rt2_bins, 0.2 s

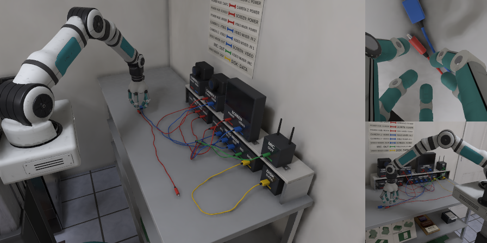R 493 494 62, 0 2 -100, 10 -99 -2, 51, tips 0 -44 147, 20 -6 148, 16 23 147, -17 23 147, -18 -6 148. Base. Camera 207 -767 755, 33 78 -53, 92 -39 0

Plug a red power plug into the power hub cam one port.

0 128 128 128 128 128 128 172 128 128 128 128 128 128 128 128 128 128 128 128 128 128 128 128 128 128
